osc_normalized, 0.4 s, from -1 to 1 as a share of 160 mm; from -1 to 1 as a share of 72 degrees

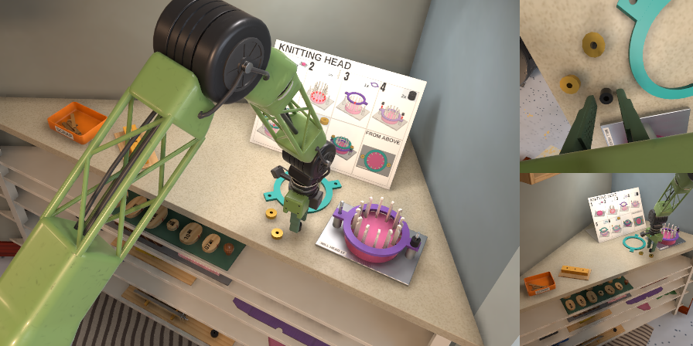R 866 -24 16, 0 0 -100, 97 23 0, 34. Camera 142 -465 1004, 56 44 -70, 66 -75 5

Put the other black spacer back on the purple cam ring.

[-0.001, 0.001, -0.070, 0.000, 0.000, 0.000, 0.35]
